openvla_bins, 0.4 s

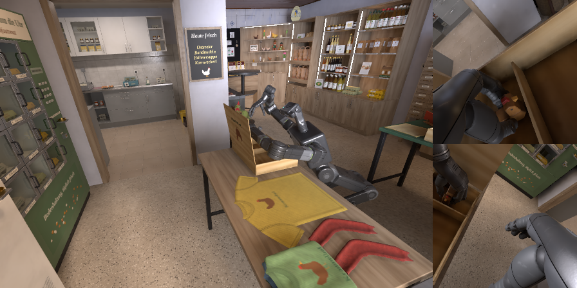R 346 -241 1696, 6 91 41, -99 12 -12, 96, tips 15 -12 123, 21 106 124, 4 106 125, -13 107 122, -28 104 102. L 217 23 1602, 5 90 43, 39 38 -84, 17, tips 16 -29 124, 24 -61 125, 7 -61 125, -10 -43 56, -22 -42 51. Base. Camera 1543, -6 -91 -42

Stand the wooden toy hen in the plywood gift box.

128 128 128 128 128 128 255 128 128 128 128 128 128 128 128 128 128 128 128 128 128 128 128 132 130 128 128 128 6 128 128 128 128 128 128 128 128 128 128 128 128 128 128 128 128 128 128
